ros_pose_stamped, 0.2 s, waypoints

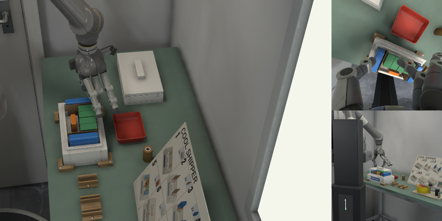R 457 -72 151, -3 -3 -100, -18 -98 4, 57, tips 0 -42 176, 30 121 160, 0 39 179, -30 124 158. Base. Camera -331 -1225 1394, 51 51 -69, 74 -67 4
pose: {position: {x: 0.4570, y: -0.0722, z: 0.1513}, orientation: {x: 0.996, y: -0.089, z: -0.014, w: 0.018}}
gripper: {position: 0.0573}
thumb: {thumb_x: 0.0000, thumb_y: -0.0415, thumb_z: 0.1759}
index: {index_x: 0.0303, index_y: 0.1209, index_z: 0.1604}
middle: {middle_x: 0.0000, middle_y: 0.0390, middle_z: 0.1785}
ring: {ring_x: -0.0303, ring_y: 0.1237, ring_z: 0.1577}
base: {forward: 0.0000, left: 0.0000, turn_left: 0.000}

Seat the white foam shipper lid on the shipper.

pose: {position: {x: 0.5129, y: -0.0555, z: 0.1513}, orientation: {x: 0.999, y: 0.028, z: -0.007, w: 0.018}}
gripper: {position: 0.0574}
thumb: {thumb_x: 0.0000, thumb_y: -0.0420, thumb_z: 0.1760}
index: {index_x: 0.0303, index_y: 0.1239, index_z: 0.1574}
middle: {middle_x: 0.0000, middle_y: 0.0402, middle_z: 0.1785}
ring: {ring_x: -0.0303, ring_y: 0.1240, ring_z: 0.1574}
base: {forward: 0.0001, left: 0.0000, turn_left: 0.001}
